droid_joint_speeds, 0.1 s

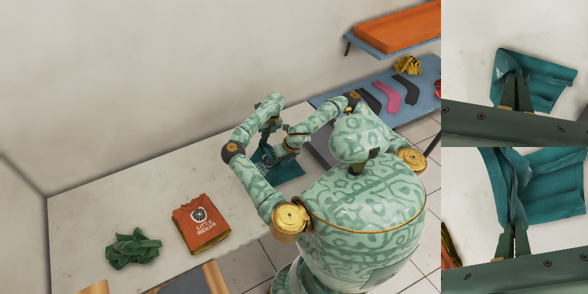R joints 113 8 -86 114 -130 103 80, 414 67 947, 26 18 -95, -6 -98 -20, 5. L joints 107 11 -82 79 140 -139 -62, 550 54 947, 0 17 -98, -5 -98 -17, 3. Torso joints 210. Base. Camera -192 550 1914, 62 -23 -75, -42 -91 -6

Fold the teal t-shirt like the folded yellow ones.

[-0.21, 0.43, -0.05, 0.53, -0.27, -0.19, 0.21, 1.00, -0.05, -0.39, -0.14, -0.28, -0.11, -0.01, 0.02, 1.00, 0.000, 0.000, 0.000, 0.00]
